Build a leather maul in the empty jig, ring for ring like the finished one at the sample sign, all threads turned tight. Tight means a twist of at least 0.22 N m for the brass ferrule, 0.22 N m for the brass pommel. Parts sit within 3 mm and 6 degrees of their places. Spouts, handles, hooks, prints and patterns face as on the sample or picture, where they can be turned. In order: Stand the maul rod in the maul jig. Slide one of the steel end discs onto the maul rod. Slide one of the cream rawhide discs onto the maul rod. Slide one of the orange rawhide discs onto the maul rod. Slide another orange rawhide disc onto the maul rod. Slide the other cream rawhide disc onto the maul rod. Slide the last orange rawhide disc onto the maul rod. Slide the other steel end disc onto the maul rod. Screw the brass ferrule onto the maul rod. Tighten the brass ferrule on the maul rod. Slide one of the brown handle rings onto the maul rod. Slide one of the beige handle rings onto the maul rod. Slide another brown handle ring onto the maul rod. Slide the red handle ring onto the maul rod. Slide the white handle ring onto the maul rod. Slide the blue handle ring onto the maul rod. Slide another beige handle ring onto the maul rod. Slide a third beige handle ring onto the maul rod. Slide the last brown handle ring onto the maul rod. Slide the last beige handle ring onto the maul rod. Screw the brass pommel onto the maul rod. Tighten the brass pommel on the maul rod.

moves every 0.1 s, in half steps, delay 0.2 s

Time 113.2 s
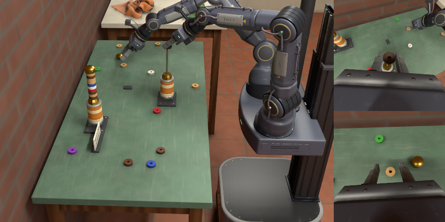C533 R446734721434575498496500600051e557660726 L500683645436567538551499586031e598632573

L500512498
L500502500
L498492501
L498482501
L500482502
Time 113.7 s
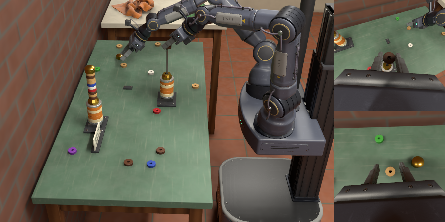C533 R446734721434575498496500600051e557660726 L500683645438569537551500586031e597632574

hold
hold
hold
L498502500
L494508500
L496512501
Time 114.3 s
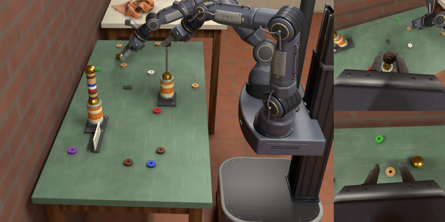C533 R446734721434575498496500600051e557660726 L499681645438569537551500586031e597632575

L500512500
L505510497500500502500
L507512496
L507516496
L505518497
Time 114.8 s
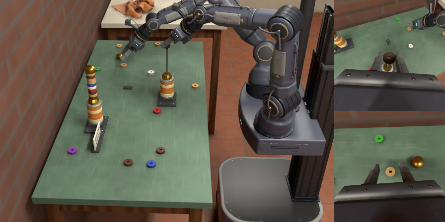C533 R446734721434575498496500600051e557660726 L499683645437568537551500586031e596632575

L503522497
L502524499
L503524497
L503522497
hold
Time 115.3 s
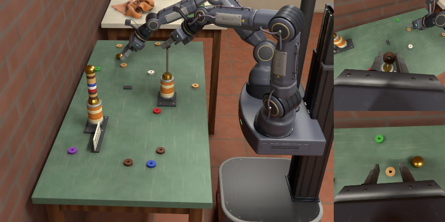C533 R446734721434575498496500600051e557660726 L499683645436567538551500586031e597632575

hold
L503512497
L505500497
L505490497
L504482499
L504482499
L502492499
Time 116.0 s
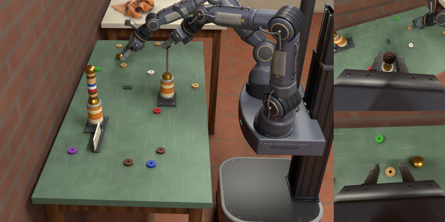C533 R446734721434575498496500600051e557660726 L499683645437569536550500586031e596632575

hold
hold
L505504497506500510500
L507510496512500517500
L509512496509500515500
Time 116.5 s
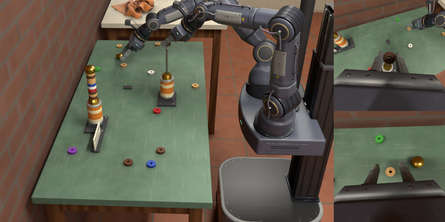C533 R446734721434575498496500600051e557660726 L499681645437568537551500586031e597632574

L507512498
L504512499
L505510497
L507514498
L505516497
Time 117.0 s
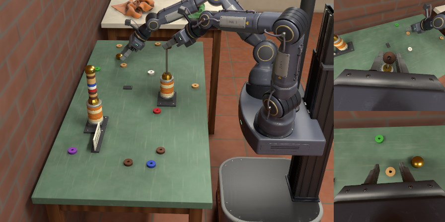C533 R446734721434575498496500600051e557660726 L500683644431560540551500586031e600632571

L503520497
L503522497
hold
hold
hold
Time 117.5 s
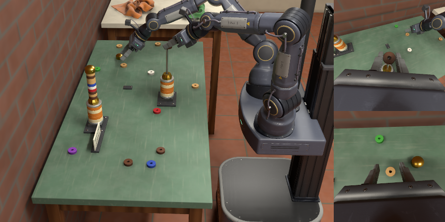C533 R446734721434575498496500600051e557660726 L501683644430559541551500586031e600632571

L499512498
L496502501
L495492503497500495500
L497482503
L500482502
hold
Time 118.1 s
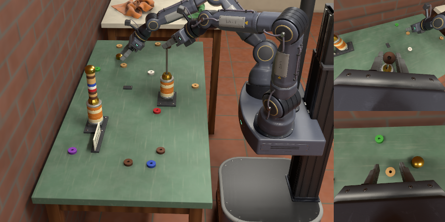C533 R446734721434575498496500600051e557660726 L500683645432561540551500586031e599632572

hold
hold
L499502498507498512500
L497506497513498522500
L502508500510500517500
L504508501504502507500
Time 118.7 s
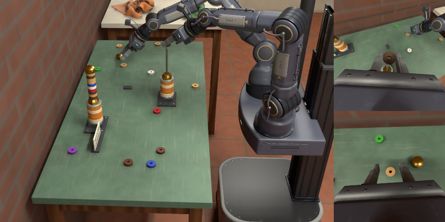C533 R446734721434575498496500600051e557660726 L499681645430559540550500587031e599632572

L502508499
L503506497
L503508497
L505508497
L505510497
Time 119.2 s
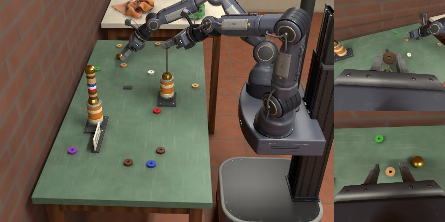C533 R446734721434575498496500600051e557660726 L499683645426550544551500586031e601632571

L505510495
L505510497
hold
hold
hold
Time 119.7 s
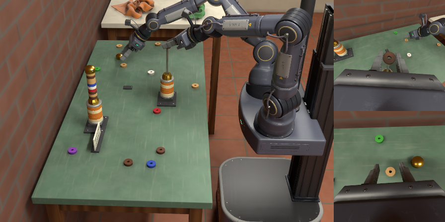C533 R446734721434575498496500600051e557660726 L500683645425550544551500586031e601632570

L500504498
L500498500
L500496500
hold
L502498499
L502502499
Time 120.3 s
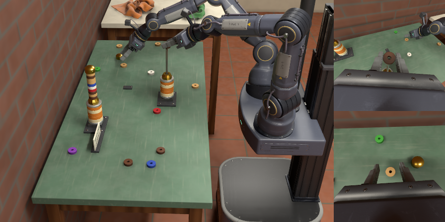C533 R446734721434575498496500600051e557660726 L499683645426551543551500586031e601633570

L502506499
L502508500
hold
hold
hold
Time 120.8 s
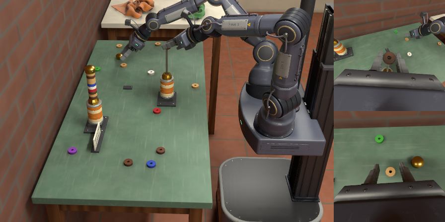C533 R446734721434575498496500600051e557660726 L499684645426551543551500586031e601632571

L503502497496500493500
L505506497491500485500
L505508497491500485500
L504508499493500488500
L504506501
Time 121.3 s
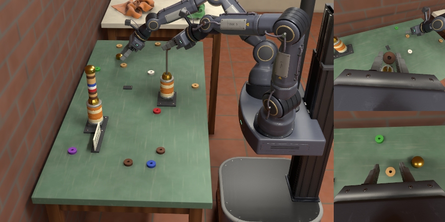C533 R446734721434575498496500600051e557660726 L500685645429558541551500586031e600632571

L502506499
hold
hold
hold
L500512502496500493500
R500500500 L497532503491500485500
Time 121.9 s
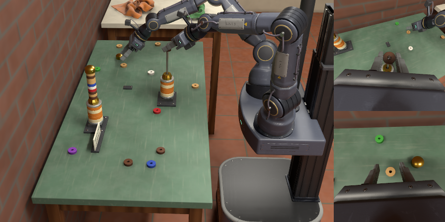C533 R446734721434575498496500600051e557660726 L500686645432561540551500586031e599632572

R500514500 L498564501493500488500
R502530500 L500590500497500495500
R502538499 L502596499
R502540499 L502588499
R502534500 L502564499
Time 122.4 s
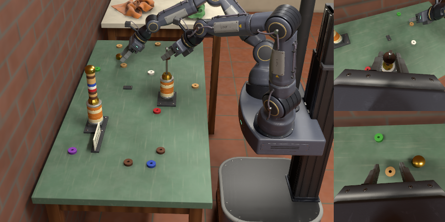C533 R446737721434575498496499600051e556661726 L499699645436568537550500586031e594632577

R502524500498502500500 L502540499
R502512499 L502518499
R502504499500500500500
L502504499
R500498500500500500460 L502504499499500498514
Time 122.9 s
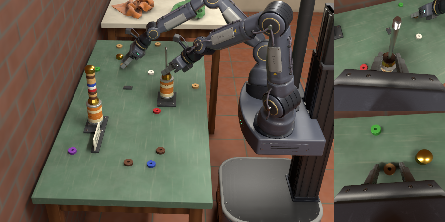C533 R446745721434575498497500600051e554664726 L499713645436567538551500586031e590632584

R500498498500500500460
R500498498500500500460
L502502499500500500500
R502496499500500500465
hold
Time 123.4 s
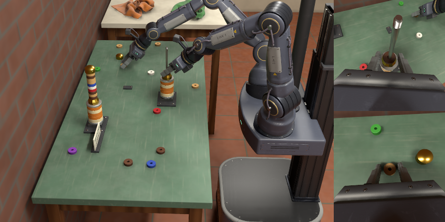C533 R446746721434575498497500600035e554664726 L499714645437568537551500586045e589632584

hold
hold
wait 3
R503478497e507496506 L519496488
R509454490 L536496470500498500506
R524436469501494502500 L538500438500492500500
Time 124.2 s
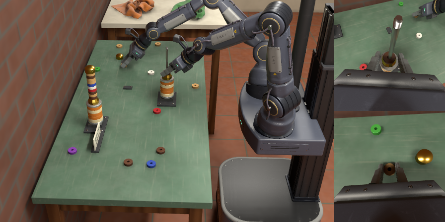C533 R446745721435576498497500600028e554664726 L499714645437568537551500586045e590632584

R537430443500490502500 L525510409499486498500
R547426429500488502500 L507520392499480496500
R550428426500488502500 L489526388499476496500
R550428426500488502500 L481528388499476496500
R549430430500488502500 L481528388499476496500
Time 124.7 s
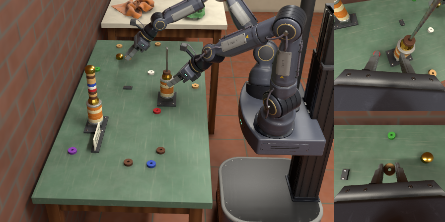C533 R454728709433574493490500600028e563654724 L505717625434569530541499591051e599632574

R549428428500486502500 L481528386499476496500
R551430428500488502500 L481528388499476496500
R552430426500488502500 L479528387499476496500
R549432430500488502500 L480526390497476497500
R549430428498488501500 L481526388497476497500
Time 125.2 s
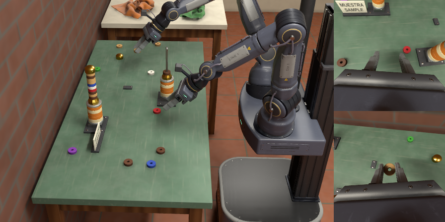C533 R467710690433573486480500598028e576643720 L500724595432572515520498598051e599633570

R549430428498488501500 L482526390499476496500
R549428428500486502500 L481528388499476496500
R549430428500486502500 L482526392499478498500
R551432430500488502500 L487520414499482498500
R551434430500488502500 L492512440499486498500
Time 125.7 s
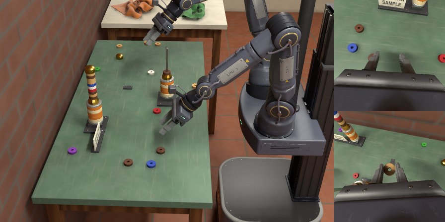C533 R480692671434572478468500595028e588637718 L494732566433575499499500600051e592635566

R554436427499488504500 L498506468
R555446423499488504500
R554468425500488502500
R548492432500490502500
R532514456500494500500
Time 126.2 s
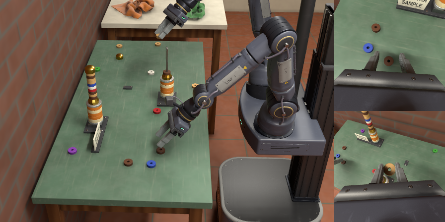C533 R493676652435570470458500591028e595635716 L493735555435575494491500600051e588637564

R518522478
R508516494
R502506499
hold
hold
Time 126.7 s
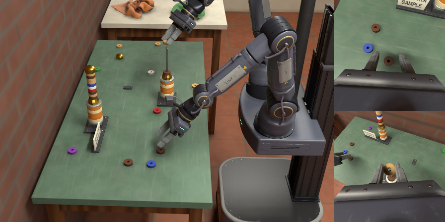C533 R499679643436570468455500589028e595634714 L493734556435575494491500600051e588637564

hold
hold
R503498503
R503500505 L501498502
hold
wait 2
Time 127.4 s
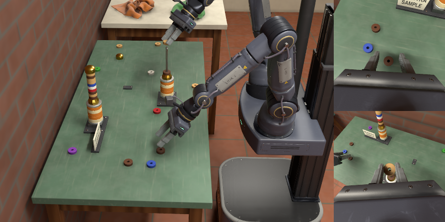C533 R499680644436570468455500589028e596634714 L493734556435575494491500600051e588637564

R502506500498500501500
R502514499
R502514500
R502512500
R502508500
R502506500
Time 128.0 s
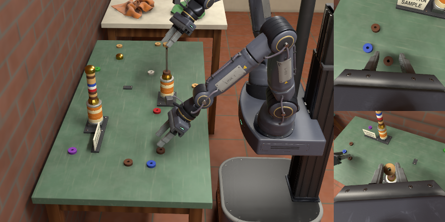C533 R499682644436569467455500589028e596634714 L493734556435575494491500600051e588637564

hold
hold
hold
R505502503
R507504504
R505506503
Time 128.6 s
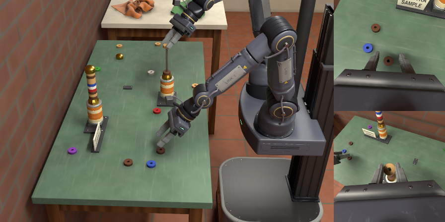C533 R499684644436569467455500589028e595634714 L493734556435575494491500600051e588637564

R504506501
R502506500
R502504500
hold
R504500501
